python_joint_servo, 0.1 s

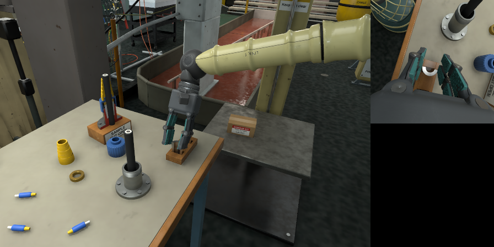R joints 93 55 68 78 127 74 -99, 787 -390 75, -19 47 -87, 93 36 -1, 39. Torso joints 676. Camera 346 19 513, 60 -60 -53, -69 -72 4
arm.servo_j([1.622, 0.968, 1.188, 1.369, 2.220, 1.289, -1.722])
arm.gripper.move(0.039)
torso.move(0.676)

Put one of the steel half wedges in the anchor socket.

arm.servo_j([1.622, 0.970, 1.188, 1.369, 2.221, 1.289, -1.721])
arm.gripper.move(0.027)
